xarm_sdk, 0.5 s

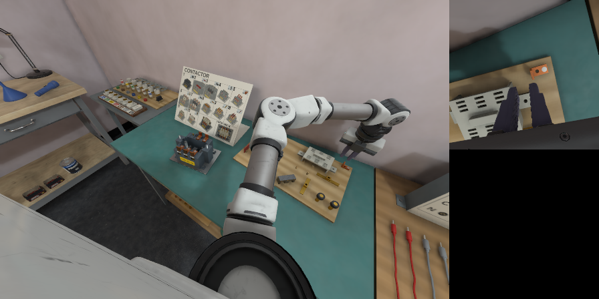R 795 -311 81, 13 -5 -99, -39 -92 0, 16. Base. Head 20 47. Camera 245 27 551, 64 23 -73, 34 -94 0
arm.set_servo_cartesian([794.9, -310.8, 81.0, -179.9, -8.2, -23.1])
arm.set_gripper_position(123)
base.move(0.0, 0.0, 0.0)
head.move(19.8, 47.0)

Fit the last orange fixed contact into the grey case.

arm.set_servo_cartesian([798.3, -331.7, 56.1, -179.9, -9.1, -18.7])
base.move(0.0, 0.1, 0.0)
